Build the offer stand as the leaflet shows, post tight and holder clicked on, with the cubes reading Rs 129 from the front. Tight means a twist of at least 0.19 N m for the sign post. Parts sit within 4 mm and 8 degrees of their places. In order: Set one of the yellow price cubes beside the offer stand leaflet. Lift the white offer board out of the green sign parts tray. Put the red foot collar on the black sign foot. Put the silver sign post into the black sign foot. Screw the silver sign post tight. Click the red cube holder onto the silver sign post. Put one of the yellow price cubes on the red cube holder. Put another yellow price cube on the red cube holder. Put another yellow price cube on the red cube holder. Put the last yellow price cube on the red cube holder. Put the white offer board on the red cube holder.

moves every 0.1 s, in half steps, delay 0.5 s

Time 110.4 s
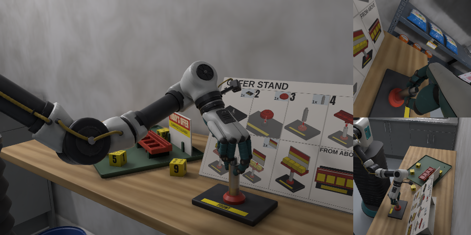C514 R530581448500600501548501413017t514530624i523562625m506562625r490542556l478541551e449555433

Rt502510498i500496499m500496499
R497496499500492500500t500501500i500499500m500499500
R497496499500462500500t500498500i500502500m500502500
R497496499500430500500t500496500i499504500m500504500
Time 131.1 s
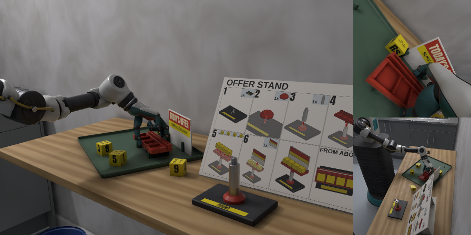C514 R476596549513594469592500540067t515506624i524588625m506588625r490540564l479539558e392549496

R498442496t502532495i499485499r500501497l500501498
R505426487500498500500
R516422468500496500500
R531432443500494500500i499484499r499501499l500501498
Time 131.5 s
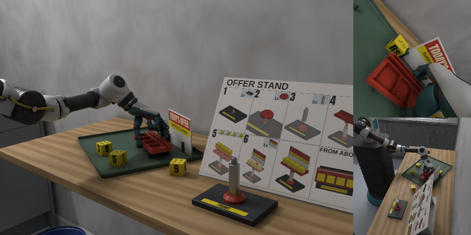C514 R476595549513594469592500540066t515506624i524587625m507588625r491540561l479540555e392549496

R544446417500490500500
R553462397500488500500
R561468387500486500500r500501499
R562470384500486500500
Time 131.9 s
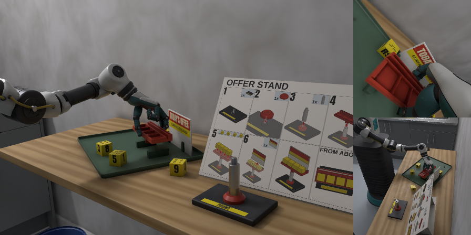C514 R477585547514594469591500541066t515507624i524588625m507588625r491541558l479540553e392549496

R562470384500484500500
R563470381500484500500
R562472384500486500500
R563472381500486500500
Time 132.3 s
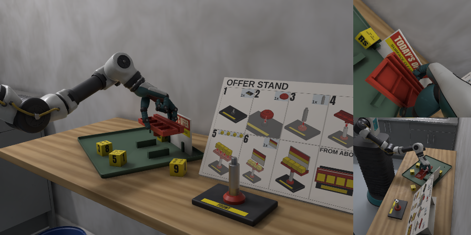C514 R486576531516594470588500547066t515507624i524588625m507588625r490542557l478541551e397553488

R562472384500486500500
R564470383500486500500
R564470383500486500500
R564470383500486500500
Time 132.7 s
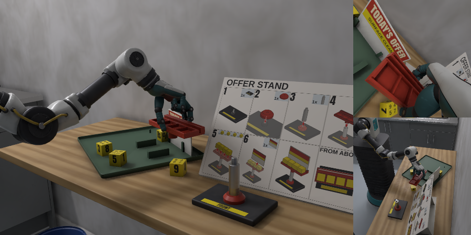C514 R498571509519594472583500556066t515507624i524588625m507588625r490542556l478541551e408557471

R561472382499486498500
R560472385501486497500
R559476387502486499500
R552482400502488499500
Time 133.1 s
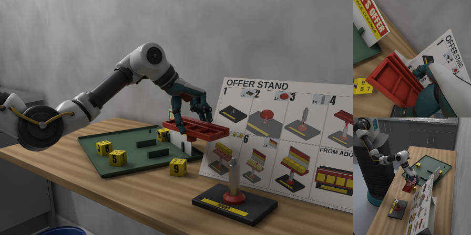C514 R511567487521594474577501563066t515507624i524588625m507588625r490542556l478541551e419554451

R540492421502490499500
R526502448
R511506472499496498500
R502504490
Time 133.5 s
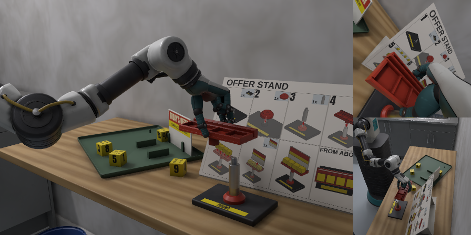C514 R524563465524594476571500571066t515507624i524588625m507588625r490542556l478541551e426545432

hold
R497496499
hold
hold
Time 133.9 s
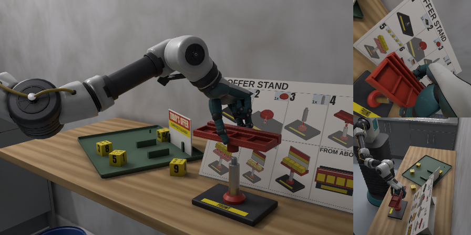C514 R532562451525594478567500574066t515507624i524588625m507588625r490542556l478541551e430537425

hold
hold
hold
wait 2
R494496501
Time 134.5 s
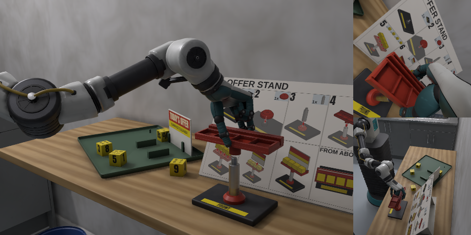C514 R532563450526594478566500575066t515507624i524588625m507588625r490542556l478541551e430536425

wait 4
R495498498
R494502496
R494506496501500502500
R494506496
R495506498
R496506500
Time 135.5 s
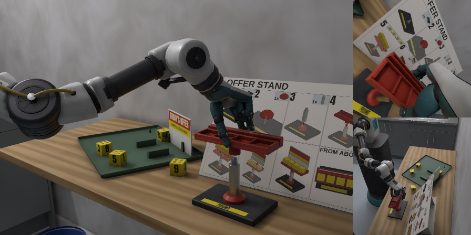C514 R532564450526594478566500575066t515507624i524588625m507588625r490542556l478541551e430537424

R496508500
R496508500
hold
R496502500
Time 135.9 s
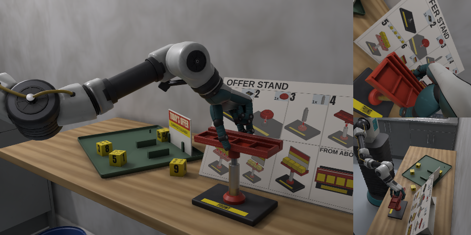C514 R532565450525594478566500575066t515507624i524588625m507588625r490542556l478541551e429537424

hold
hold
R496504500t505543490i498478498m499479496r500501500
R496508500t505546489i498476498m499477495
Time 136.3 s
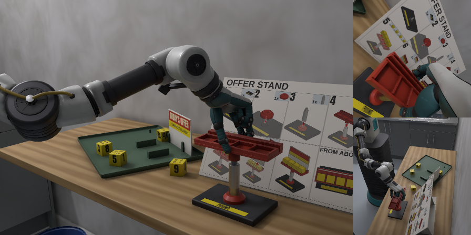C514 R532567450525594478566500575066t515507624i524588625m507588625r490542556l478541551e429538424

R496512500
R496516500502500499500i498476497
R496518500
R496518500502500499500
R496520500502500499500t506546488
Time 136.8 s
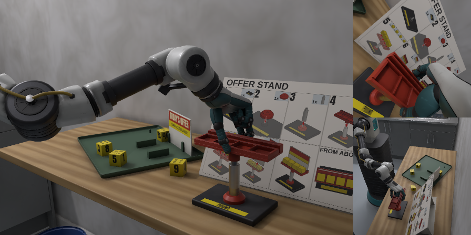C514 R532567450525594478566500575066t514507624i524588625m507588625r490542556l478541551e429538424

R496524500
R496528500502500499500
R497532499503502501500
R497534499503502501500t506546489
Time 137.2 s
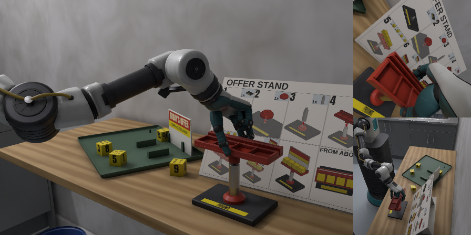C514 R532569450526594478566499575065t514507624i523587625m506588625r490543556l478541551e428538423

R497534499503500501500
R497538499
R499542498
R499542498
